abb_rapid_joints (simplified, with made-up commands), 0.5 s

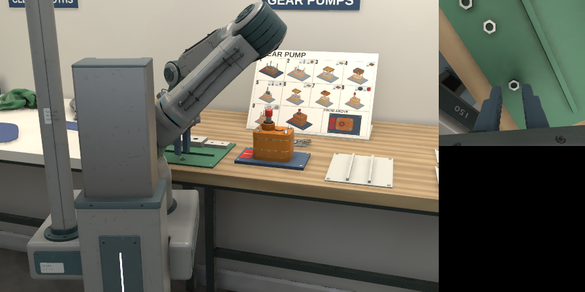R joints -83 -48 -76 145 -54 63 -5, 314 -75 33, 0 0 -100, 76 -65 0, 23. Torso joints 448. Camera -1068 -212 492, 95 2 -31, 2 -100 -1
MoveAbsJ [-82.8,-47.8,-76.3,145.0,-53.5,63.3,-5.1], v10, fine, tool0;
g_MoveTo 23.0;
Set_torso [447.8];

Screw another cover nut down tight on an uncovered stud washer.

MoveAbsJ [-84.5,-47.4,-79.9,145.4,-55.6,61.2,-4.0], v30, fine, tool0;
